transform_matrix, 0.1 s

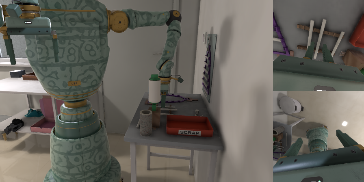R 427 -112 339, 0 0 -100, 0 -100 0, 110. L 244 440 46, -1 -1 -100, 86 -51 0, 26. Base. Camera 1089 -22 416, -90 33 -30, 35 94 -1
right matrix: 1.000 0.000 -0.004 0.427 0.000 -1.000 -0.001 -0.112 -0.004 0.001 -1.000 0.339; gripper: 0.110
left matrix: 0.514 0.858 -0.008 0.244 0.858 -0.514 -0.007 0.440 -0.010 -0.003 -1.000 0.046; gripper: 0.026
base: 0.000 0.000 0.000

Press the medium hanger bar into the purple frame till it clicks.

left matrix: 0.514 0.858 0.001 0.244 0.858 -0.514 0.000 0.440 0.001 0.001 -1.000 0.029
